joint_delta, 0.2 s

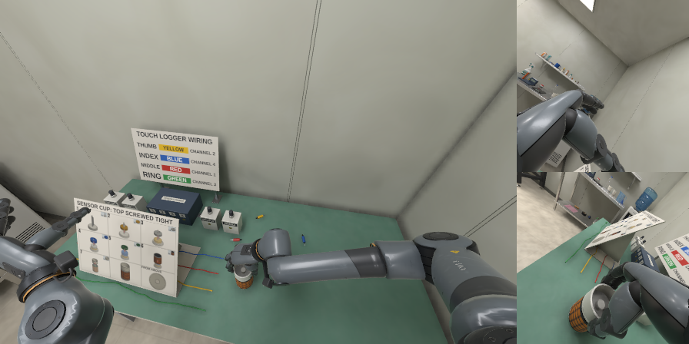R joints 39 49 -83 115 33 -37 21, 412 6 102, 0 0 -100, 39 92 0, 58, tips 16 9 124, 27 82 125, 6 84 124, -13 40 61. L joints -34 15 -1 137 -78 -43 154, 429 387 469, 99 12 -3, 10 -92 -38, 96, tips 17 13 122, 29 -106 123, 6 -107 125, -18 -107 121. Torso joints 794. Base. Camera 134 -11 778, 75 -10 -65, -13 -99 0

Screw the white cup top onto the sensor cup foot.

R400464562503338414661485t501520498i499489499m500490499r500501498 L501500500500501500499500 B500500500
